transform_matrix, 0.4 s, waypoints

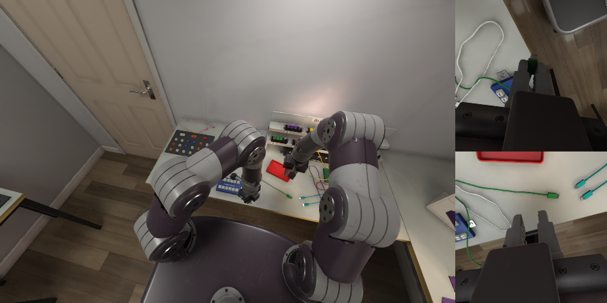R 462 -189 183, 3 -2 -100, -11 -99 1, 21. L 317 -18 111, -2 -4 -100, -80 60 -1, 11. Base. Camera 14 15 905, 57 13 -81, 22 -98 0
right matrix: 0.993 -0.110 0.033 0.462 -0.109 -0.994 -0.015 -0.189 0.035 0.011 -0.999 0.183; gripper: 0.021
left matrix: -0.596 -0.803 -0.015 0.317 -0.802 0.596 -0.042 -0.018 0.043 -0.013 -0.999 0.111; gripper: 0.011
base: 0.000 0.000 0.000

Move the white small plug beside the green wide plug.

right matrix: 0.988 0.146 0.046 0.520 0.146 -0.989 0.009 -0.078 0.047 -0.002 -0.999 0.167
left matrix: -0.662 -0.749 -0.013 0.290 -0.749 0.663 -0.021 0.057 0.025 -0.004 -1.000 0.125; gripper: 0.000
